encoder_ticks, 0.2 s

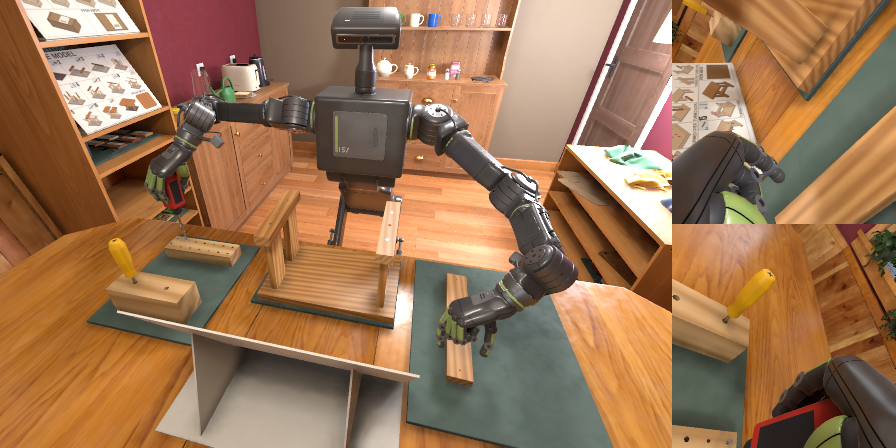R joints 124 91 -111 125 57 -84 55, 410 -449 974, 1 -16 -99, 91 -41 8, 35, tips 3 20 123, 21 68 125, 5 72 126, -12 76 121, -28 79 109. L joints 65 42 -52 54 100 -78 -95, 603 311 834, 29 0 -96, 1 100 0, 44, tips 15 -6 124, 15 -87 125, 6 -44 70, -10 -41 60, -22 -40 55. Torso joints 348. Base. Camera 1055 164 1397, -81 -20 -56, -24 97 0
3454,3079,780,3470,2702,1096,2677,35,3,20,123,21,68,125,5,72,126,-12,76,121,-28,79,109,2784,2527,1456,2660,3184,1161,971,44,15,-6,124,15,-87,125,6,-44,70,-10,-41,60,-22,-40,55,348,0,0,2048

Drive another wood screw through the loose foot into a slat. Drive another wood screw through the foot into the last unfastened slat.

3447,3079,775,3468,2697,1102,2680,20,8,51,114,21,54,120,5,63,122,-12,72,121,-27,79,109,2801,2541,1443,2679,3195,1070,1044,43,15,-7,124,16,-86,125,7,-43,73,-10,-41,64,-21,-38,58,348,0,0,2048
